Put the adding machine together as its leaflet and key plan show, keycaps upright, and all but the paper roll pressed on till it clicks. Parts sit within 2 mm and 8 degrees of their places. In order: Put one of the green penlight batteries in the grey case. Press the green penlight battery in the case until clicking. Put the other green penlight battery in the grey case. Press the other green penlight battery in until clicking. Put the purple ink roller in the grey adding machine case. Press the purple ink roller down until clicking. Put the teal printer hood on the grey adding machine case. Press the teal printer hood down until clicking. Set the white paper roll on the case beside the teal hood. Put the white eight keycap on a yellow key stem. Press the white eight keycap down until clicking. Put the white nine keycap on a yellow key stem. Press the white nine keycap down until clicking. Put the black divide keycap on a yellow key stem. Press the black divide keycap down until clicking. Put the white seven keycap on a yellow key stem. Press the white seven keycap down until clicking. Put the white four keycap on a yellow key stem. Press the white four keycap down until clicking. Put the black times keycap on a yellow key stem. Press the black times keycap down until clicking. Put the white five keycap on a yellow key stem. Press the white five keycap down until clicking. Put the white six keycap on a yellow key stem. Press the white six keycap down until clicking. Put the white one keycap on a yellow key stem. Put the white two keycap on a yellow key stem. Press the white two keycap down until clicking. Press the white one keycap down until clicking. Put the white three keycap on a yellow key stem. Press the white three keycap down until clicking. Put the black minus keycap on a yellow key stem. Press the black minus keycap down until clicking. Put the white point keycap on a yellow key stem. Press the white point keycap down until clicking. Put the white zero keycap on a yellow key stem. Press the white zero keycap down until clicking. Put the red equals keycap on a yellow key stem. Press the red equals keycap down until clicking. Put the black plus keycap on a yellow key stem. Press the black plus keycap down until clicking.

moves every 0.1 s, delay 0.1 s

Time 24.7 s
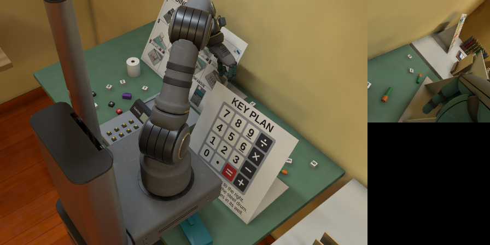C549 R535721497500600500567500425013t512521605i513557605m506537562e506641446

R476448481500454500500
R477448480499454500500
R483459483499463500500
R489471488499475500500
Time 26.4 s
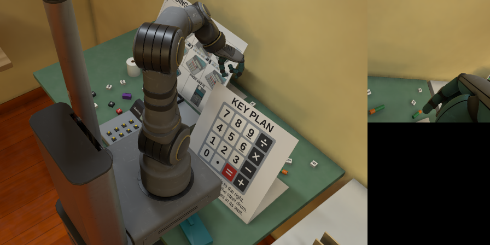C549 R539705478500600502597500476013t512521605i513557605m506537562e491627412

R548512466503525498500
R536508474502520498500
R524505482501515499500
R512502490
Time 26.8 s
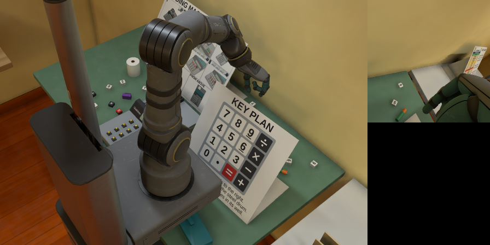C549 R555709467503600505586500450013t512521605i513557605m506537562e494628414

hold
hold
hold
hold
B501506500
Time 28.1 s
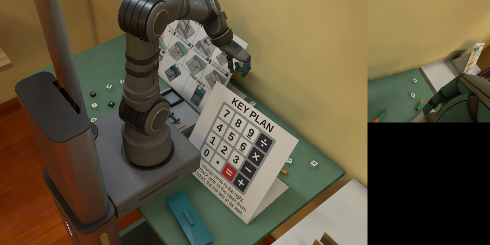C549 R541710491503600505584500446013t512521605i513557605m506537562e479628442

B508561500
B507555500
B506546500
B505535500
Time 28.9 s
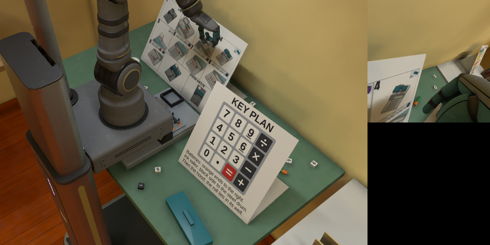C549 R522710524503600504584500446013t512521605i513557605m506537562e461628473

hold
hold
hold
hold
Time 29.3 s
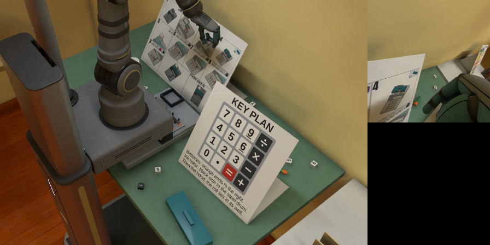C549 R523710523503600505584500446013t512521605i513557605m506537562e461628473

R507502494500502500500
R515505487500505500500
R527512473501514500500
R536519462501524499500
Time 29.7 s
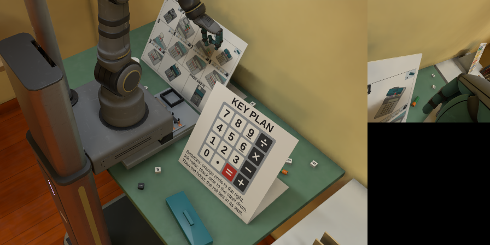C549 R526711520503600505582500443013t512521605i513557605m506537562e462628473

R542526453502535498500
R543531450502543497500
R541534450502548496500
R538537451501550496500
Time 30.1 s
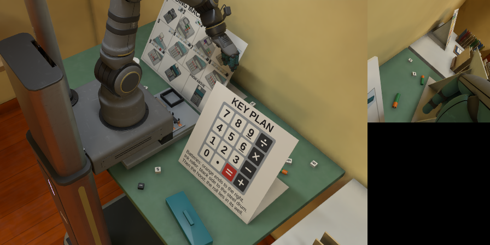C549 R540720504508600505549501413013t512521605i513557605m506537562e470630479

R536540454500550495500
R533544458499550495500
R531551464499549495500
R527558471499547495500
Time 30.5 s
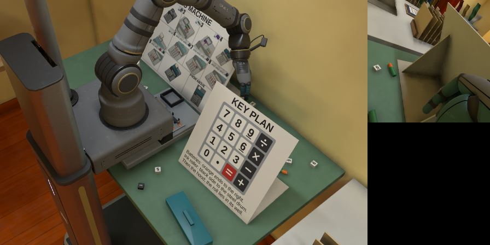C549 R553735488514599498488500401013t512521605i513557605m506537562e488639489

R521561483498538495500
R514559496498528496500
R507546504499516497500
R503530506500508499500
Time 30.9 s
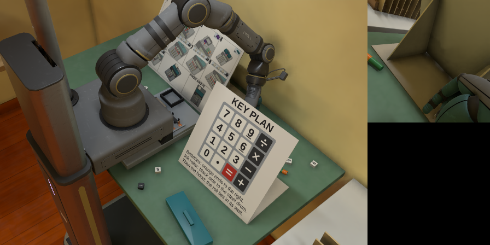C549 R561757482516598488445499416013t512521605i513557605m506537562e507659495

R501515504
hold
R500501501
hold
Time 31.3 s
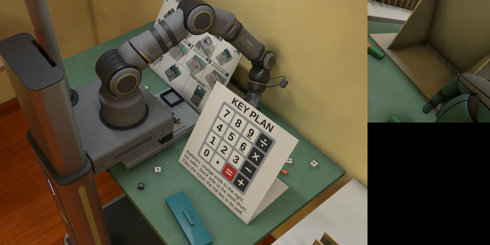C549 R561763483516598488441499419013t512521605i513557605m506537562e510666496

hold
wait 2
R502510498
R504520497500500499500
R505525497e509518498
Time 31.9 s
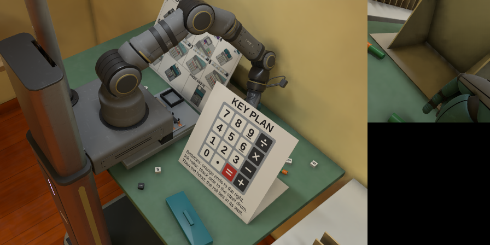C549 R561763483516598488442500419013t512521605i513557605m506537562e510666497

R504521498
R503514499
R502509499501499500500t500505500i500497500
Rt500507500i500495500
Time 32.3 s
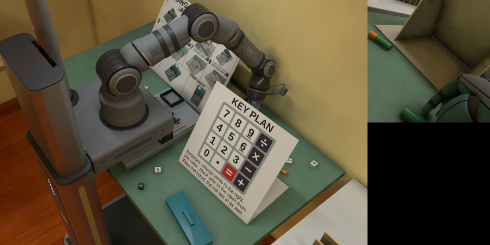C549 R563771482517598488442500419013t512521605i513557605m506537562e513672496

R501502499i500495500
R500503499t501507499i501495500
Rt501508499i501495500
Rt501508499i501495500
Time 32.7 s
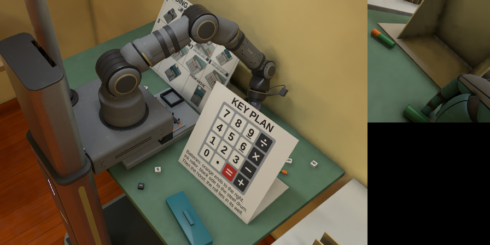C549 R563772483518598489442501418008t512524605i513552605m506537562e513672496

Ri500495500
Ri500496498
Rt501511497i501492497m500500498
Rt502516494i503487494m500500497
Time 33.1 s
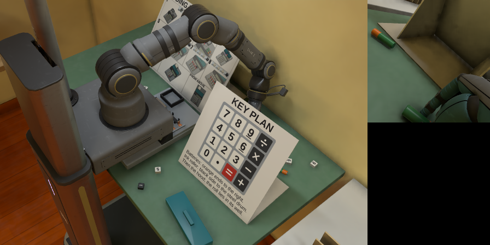C549 R563772483518598489442501418004t512526606i513549606m506537562e513672496

R499502499t502517494i502488495
R499495498t502517494i502487495m500500497
R499484498499498501500m500500497
R499464497499493500500t502514496i502489497
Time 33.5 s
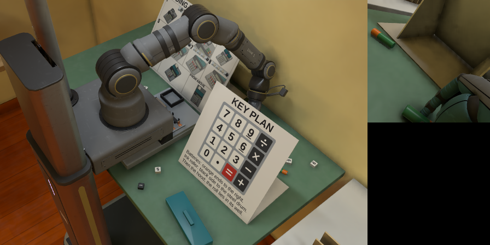C549 R563772482517598489442501418003t512527605i513549605m506537559e513672496

R498447496499487500500t501510498i501492498m500500497
R496434494500479500500t501508498i501493498
R495429494500472500500t501509498i501490497m500500497
R493428495500465500500t501510497i502489496
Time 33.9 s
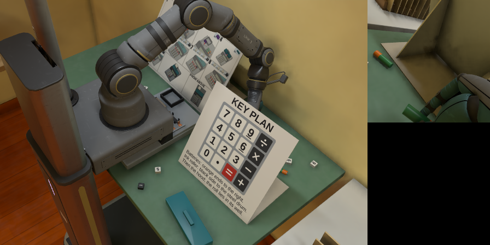C549 R562755481519598491455501411003t512528605i513550606m506537556e506658495

R492428499499459500500t501512496i502488495m500500498
R490431504499455500500t501513495i502487495m500501498
R489435510499453500500t501515495i502486495
R489441516499452500500
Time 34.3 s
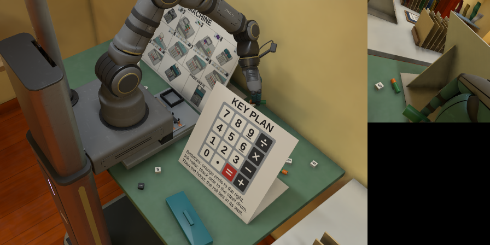C549 R560729481522598501502501400003t512528605i513549605m506537554e487637486

R489447522499452500500t502515495
R488454530499452500500i503485494
R487460536500452500500
R487469541500455501500
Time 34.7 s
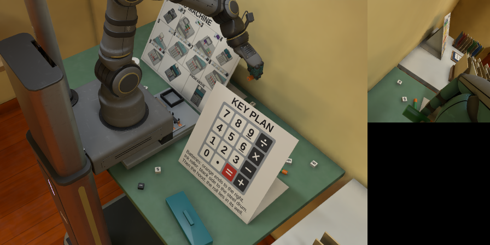C549 R555709489518598512559500419003t512528605i513549606m506538553e467628472

R487478542500459500500
R490487536500469500500
R493494525500480500500
R497498514500490501500
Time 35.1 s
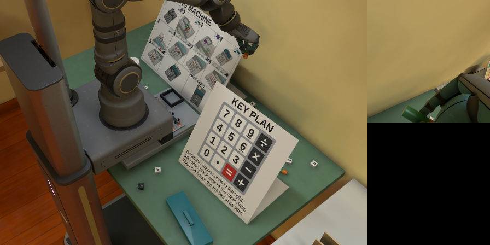C549 R550700503509598519591499459003t512528605i515549606m506538553e458627465

Rt502511497i500490497
Rt502507498i500493498
R501500500501500500500m500500501
hold
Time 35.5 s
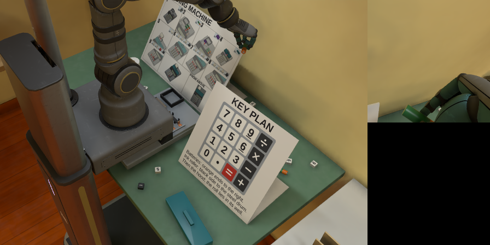C549 R549700507507598519594500467003t512528605i513550606m506538553e458627465

Rm500499502
hold
B494498500
B483494500
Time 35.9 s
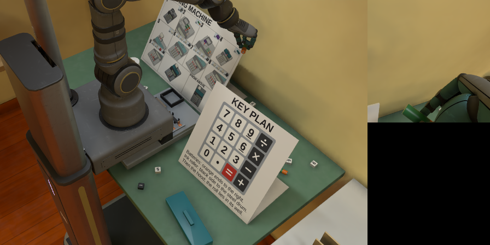C549 R549700507507598520594500467003t513528605i514550606m506537554e457627465

B470489500
B460485500
B451482500
B444480499
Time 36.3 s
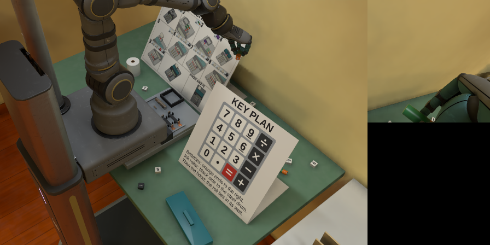C549 R543700497507598520594500467003t513528605i514550606m506537555e451627455

B440478499
B439478500
B440478500
B444480500
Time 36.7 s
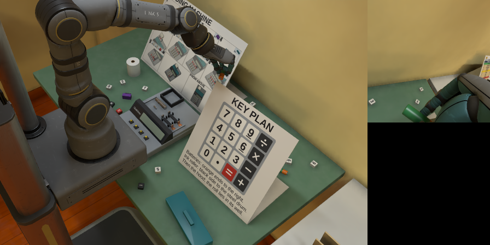C549 R529700474507598520594500467003t513528605i514550606m506537555e437627433

B451482500
B460485500
B471489500
B483494500
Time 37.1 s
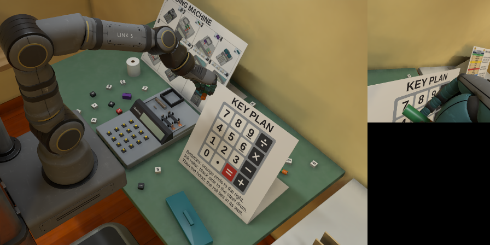C549 R516700455507598520594500467003t513528605i514550606m506537555e425627414

hold
hold
hold
hold
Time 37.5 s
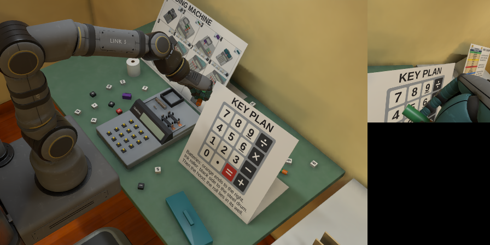C549 R514700452507598520594500467003t513528605i514550606m506537555e423627410

R497506503500499500500
R495515509500496500500
R489530519500488500500
R485543526500478500500
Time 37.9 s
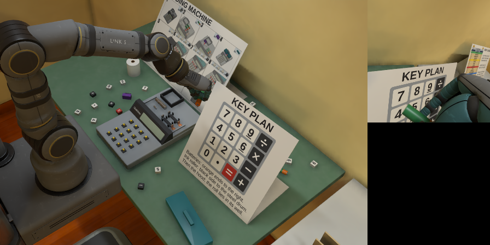C549 R513702453507598520595500469003t513528605i514550606m506537555e423627410

R480553532500467500500
R478557535500460500500t501508498i501490496
R476558536500458500500t501510498i502488496m500501499
R475558537500460501500t501511497i502487495
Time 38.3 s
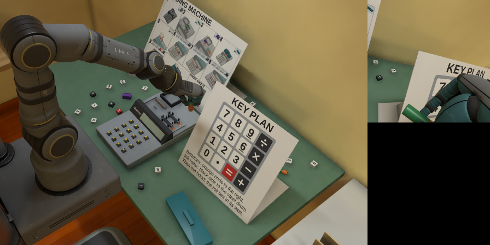C549 R507719464500598521600500503003t513528605i513550606m506537555e428628415

R473558536501465501500t501514496i502487495
R473558535501470500500t502515495i502486495m500500499
R475554532501477499500t502516495
R478548529501483499500
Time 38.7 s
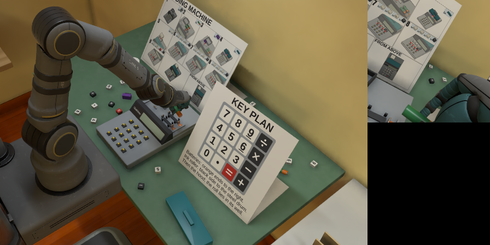C549 R497740477490598518588501547003t512528605i513549605m506538554e440632430

R484536521501490499500t502515495i502485494
R489524514500494500500
R495512507
Rt501511497i502489496
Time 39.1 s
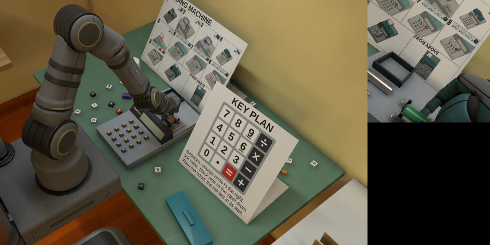C549 R490755485488598517580500561003t512528605i513549606m506538553e445640444

R500501500t501507498i501492498
Rm500500501
Ri501492497
R501500499
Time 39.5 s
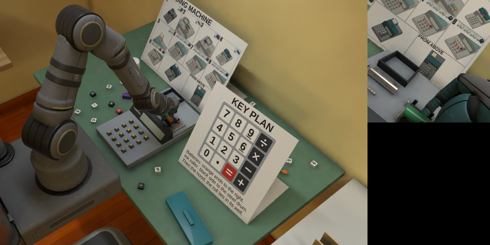C549 R489756486487598516579500561004t512527605i513549606m506538553e445641445

R501503499502501501500
R501507499503502502500
R501509500
R501508500
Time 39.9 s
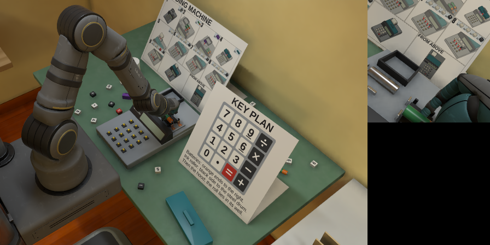C549 R489757486486597518580500560004t512527605i513549605m506538554e446641446

R501506500
R501504500
hold
hold
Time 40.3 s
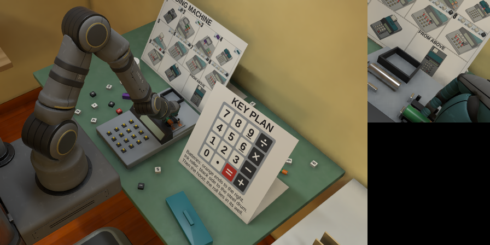C549 R490760486486597519580500560004t512527605i513549605m506538554e447643448

R500501500
hold
Rt501509498m499500501
Rt501507498i501493498
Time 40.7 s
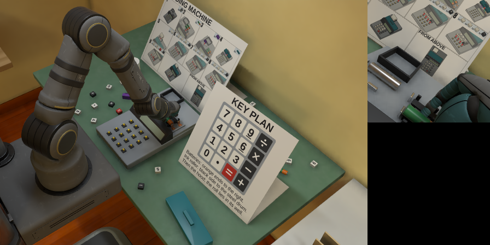C549 R490760486486597519580500560004t512527605i513549605m506538554e447643448

Rt500502499i500498499m500499500
Rt500499500i500501500m501500499
Rt500499500i500501500
Rt500498500i500502500
Rt500497500i500502500
Rt500494500i499505500m500500502
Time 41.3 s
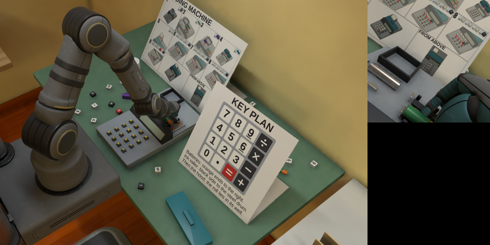C549 R490760486486597519580500560005t512526605i513551605m506538554e447643448

Rt501494500m499499504
Ri500503500
Rm499498504
R500499499499500499500m500499503
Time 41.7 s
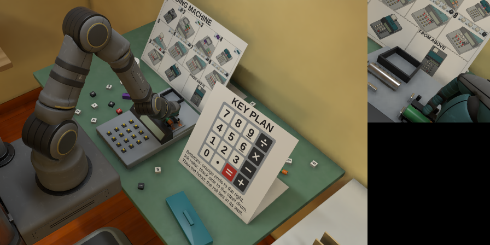C549 R490760486486597519580500560008t512526604i513555605m505537557e447644448

R499492500495500496500t501494501m500499503
R499486500490500492500m500500502
R498486501486500490500t501495501m500500502
R498490501486500489500t500501500i500497500m500501502
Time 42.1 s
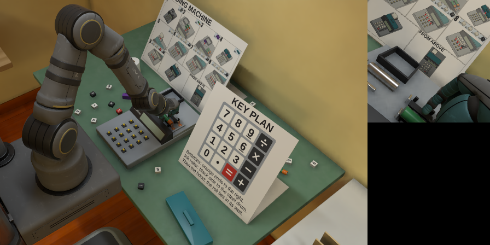C549 R490757486492599512580500560012t513521605i513556605m505535560e444642448

R498495502490500492500t500506500i500495500
R500499501t499507500i500495500
R501502500t499506500i500495500
Rt500506500i501494500
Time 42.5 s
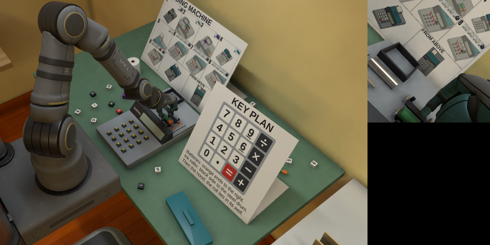C549 R489755486500600500580500560005t513526605i513551606m505536562e434641451

R500502500t500506500i501494500
R500502500t500506500i501494500
R501504500t500506499i501495499
R501506500i500497499
